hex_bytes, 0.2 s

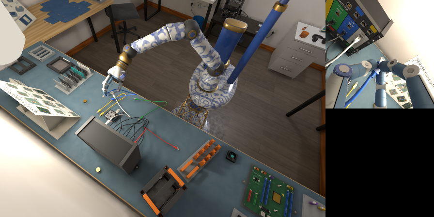R -255 650 487, -47 49 -74, -88 -34 33, 7, tips 0 -14 146, 7 3 144, -11 9 146. Base. Camera 953, 6 85 52, 100 -7 0

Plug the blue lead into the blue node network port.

81D672964800800800FFF80080C7F67DB7F17E68187F47EC800800800
